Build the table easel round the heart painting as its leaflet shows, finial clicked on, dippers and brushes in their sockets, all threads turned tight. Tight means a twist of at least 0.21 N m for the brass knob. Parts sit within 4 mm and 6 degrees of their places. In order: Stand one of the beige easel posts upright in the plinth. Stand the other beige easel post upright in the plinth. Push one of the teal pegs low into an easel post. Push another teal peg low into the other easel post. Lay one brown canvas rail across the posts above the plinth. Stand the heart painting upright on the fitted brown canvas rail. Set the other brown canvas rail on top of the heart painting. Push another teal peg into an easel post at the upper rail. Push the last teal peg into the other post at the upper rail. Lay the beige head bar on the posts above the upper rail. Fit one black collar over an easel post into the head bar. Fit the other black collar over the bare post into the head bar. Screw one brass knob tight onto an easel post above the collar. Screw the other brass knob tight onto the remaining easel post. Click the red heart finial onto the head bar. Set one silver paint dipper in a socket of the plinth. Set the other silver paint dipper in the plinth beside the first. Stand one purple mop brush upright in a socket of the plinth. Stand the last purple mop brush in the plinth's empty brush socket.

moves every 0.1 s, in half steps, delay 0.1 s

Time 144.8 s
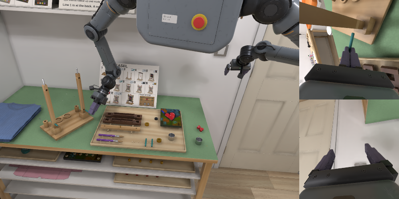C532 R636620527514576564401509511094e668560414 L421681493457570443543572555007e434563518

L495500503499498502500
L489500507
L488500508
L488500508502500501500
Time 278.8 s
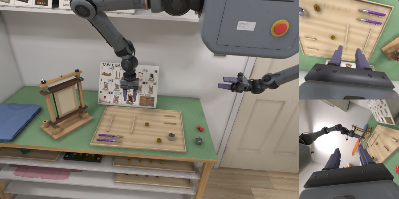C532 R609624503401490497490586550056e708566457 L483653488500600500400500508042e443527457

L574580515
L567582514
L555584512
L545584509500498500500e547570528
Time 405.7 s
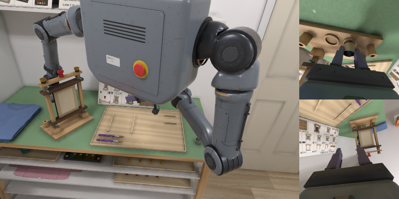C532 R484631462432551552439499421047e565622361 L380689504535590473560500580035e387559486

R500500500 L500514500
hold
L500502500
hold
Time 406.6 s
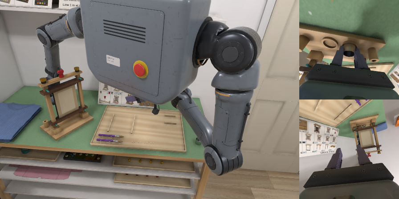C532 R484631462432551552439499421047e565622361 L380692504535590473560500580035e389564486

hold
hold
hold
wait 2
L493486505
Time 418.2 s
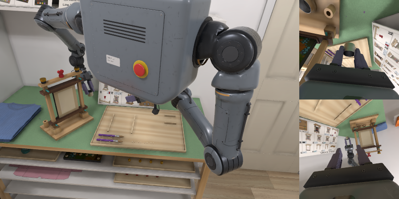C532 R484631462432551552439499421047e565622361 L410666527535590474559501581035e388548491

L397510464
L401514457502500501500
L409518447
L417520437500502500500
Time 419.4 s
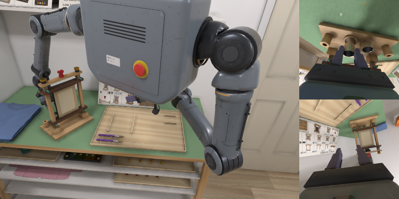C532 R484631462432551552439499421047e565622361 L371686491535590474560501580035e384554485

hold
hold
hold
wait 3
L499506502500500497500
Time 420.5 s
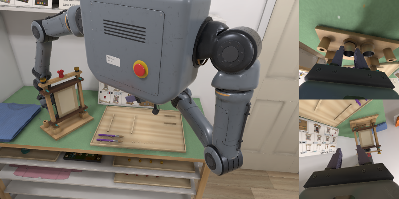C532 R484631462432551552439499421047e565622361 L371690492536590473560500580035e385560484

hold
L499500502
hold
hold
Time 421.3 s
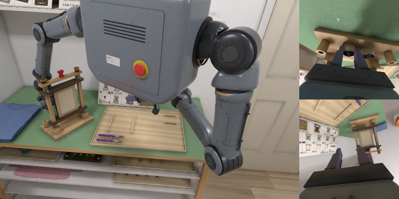C532 R484631462432551552439499421047e565622361 L371692492536590473560500580035e386562484

hold
hold
hold
hold
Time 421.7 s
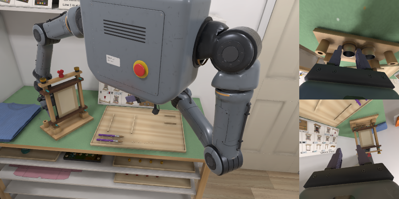C532 R484631462432551552439499421047e565622361 L371692492535590473560500580044e386563484

hold
L495488503
L488472508
L480454515
L476442516
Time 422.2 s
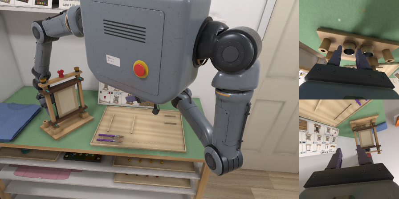C532 R484631462432551552439499421047e565622361 L369688493535590473560500580044e386560484

L462434508
L447436492
L435448472
L428464458500498500500
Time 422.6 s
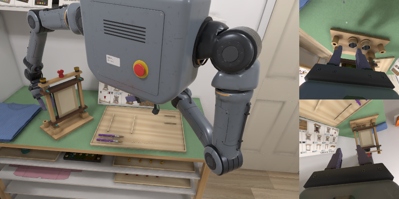C532 R484631462432551552439499421047e565622361 L359674493535590473560500580044e383549484

L430476452
L440482450500500500500
L458490463
L474496475
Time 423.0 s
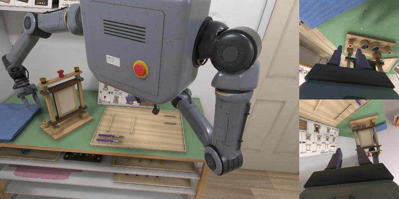C532 R484631462432551552439499421047e565622361 L344669483535590473560501580044e381553479

L489500488
L497500497
hold
hold
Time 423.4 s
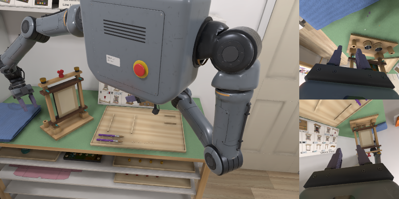C532 R484631462432551552439499421047e565622361 L342668481535590474560500580044e379557475

B500500501
B504495507
B511486519
B519475533
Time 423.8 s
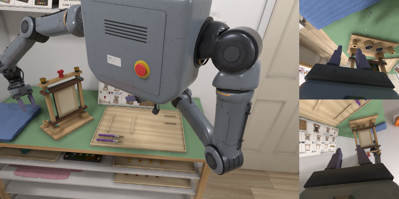C532 R484631462431551551440499420047e566622362 L342668479535590474559500581044e380557474

B526466544
B531459553
B535455560
B538453564
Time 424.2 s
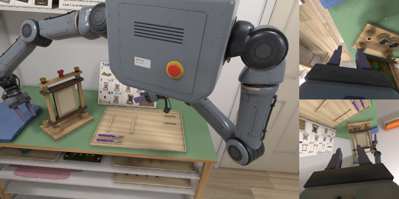C532 R495631461424551541452499412047e588622372 L352668457539590480546500589044e388557460

B538453564
B536455561
B533459555
B527466546
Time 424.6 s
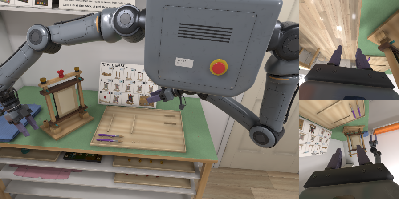C532 R509631462418551525470499405047e617622393 L369669430542590488528500596044e404557440

B520474535
B513483523
B506493510
hold
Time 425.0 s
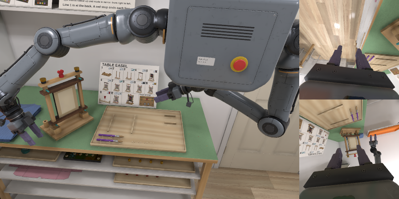C532 R516631464416551517479499402047e632622408 L380669419543590492519500598044e415557430

hold
hold
hold
hold
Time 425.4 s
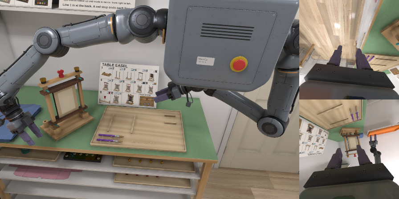C532 R515631464416551517479499402047e632622409 L379668419543590492519500598044e415557430

hold
B502497500
B508488502
B516475505
B523464507
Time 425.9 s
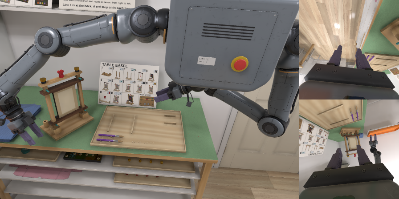C532 R516631465416551517479499402047e634622410 L380668420543590492519500598044e417557431

B527458508
B527460508
B522467506
B514478504
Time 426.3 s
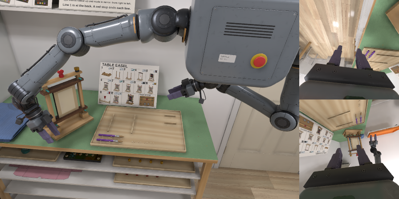C532 R535631473416551515482499402047e653622420 L400669425543590493516500599044e435557437

hold
hold
hold
hold
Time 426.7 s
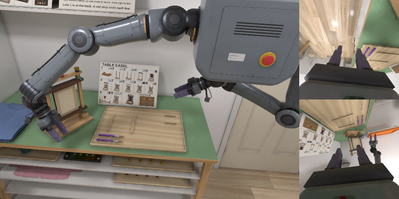C532 R540631475415551515483499402047e659622424 L406668426543590493516500599044e441557439

hold
hold
L500498500
L502486504500500503500
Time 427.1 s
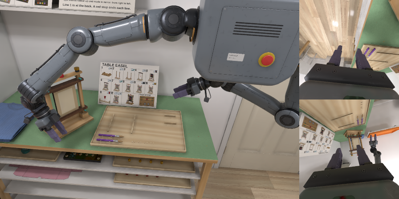C532 R539631475415551515482499402047e659622424 L405668426543590493516500599044e441557438

L505472507501500508480
L513458513501498514500
L523450516500498518500
L533448523501498521500
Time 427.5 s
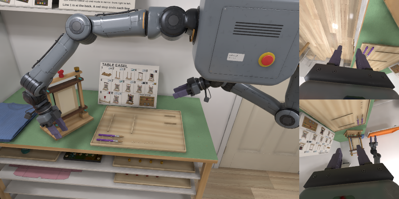C532 R540631475415551515482499402047e659622424 L407663428538592494515500599044e439544446

L552452538501498524500
L571460549502496525500
L583474553502496525500
L583488553502498525500
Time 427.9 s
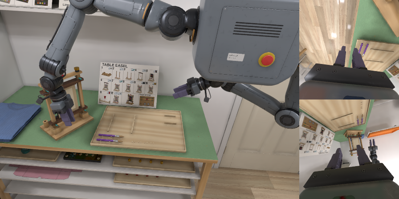C532 R540631475415551515482499402047e659622424 L418652436519598496513502599024e443519457

L585502555502498525500
L583514556502496525500
L579526555502496525500e503504513
L574536551502498525500
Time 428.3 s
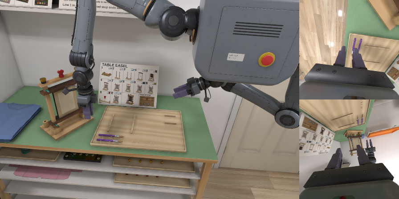C532 R540631475415551515482499402047e659622424 L436652448499600498510502599024e447508462

L571550546502498525500
L562562544504496527500
L550572539504496527500
L540580533504498527500
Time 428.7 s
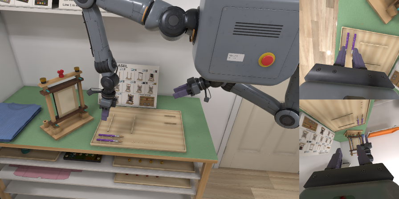C532 R540631475415551515482499402047e659622424 L452663458479598500508502600024e443521460

L526584522504498524500
L517578511503498521500
L506556505503498515500
L503534503501498508500
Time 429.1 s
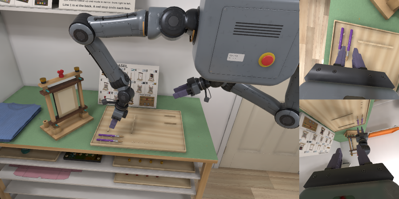C532 R540631475415551515482499402047e659622424 L458681464462592502506500600024e440551449

L499516502499500504500
hold
hold
hold
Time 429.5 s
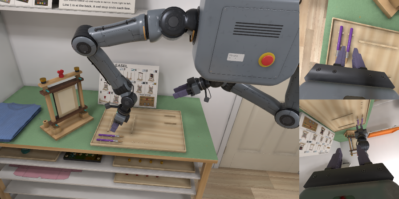C532 R540631475415551515482499402047e659622424 L459685464458591502506501600024e442558446

hold
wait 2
L500514500
L500532500
L503542500
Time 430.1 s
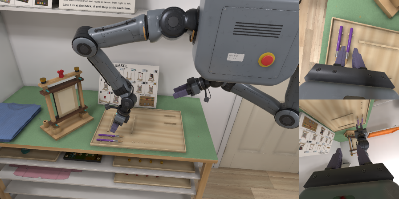C532 R540631475415551515482499402047e659622424 L458688464458591502505500600024e442559446

L503544500502502501500
L501538498
L501530498
L500516500
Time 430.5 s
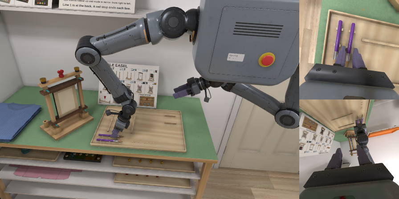C532 R540631475415551515482499402047e659622424 L459697464457590503506500600024e444567443

hold
hold
L500500500501500498476
hold
hold
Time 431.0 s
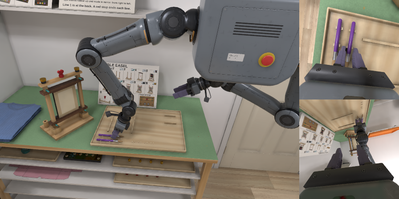C532 R540631475415551515482499402047e659622424 L459698464458591503506500600024e445569443

hold
hold
hold
hold
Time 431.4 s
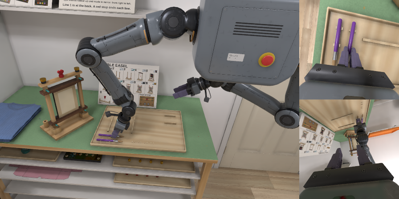C532 R540631475415551515482499402047e659622424 L459698464458591503506499600011e445569443

hold
L500486500
L500470500
L497450500
L498434499
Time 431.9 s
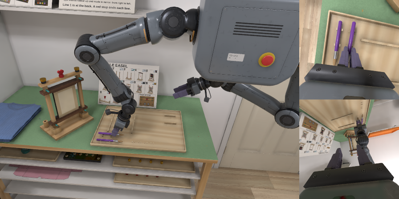C532 R540631475415551515482499402047e659622424 L459693464458591503506499600011e444566443

L500422500
L499414502
L498408499
L498408499
